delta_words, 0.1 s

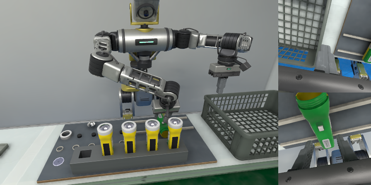R 103 437 630, -5 87 48, -99 0 -11, 50. L 350 302 625, 0 100 0, -99 0 -11, 0. Base. Camera 520, -1 44 90, 100 2 0

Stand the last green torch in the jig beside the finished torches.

R down 1 L right 0 B500500500
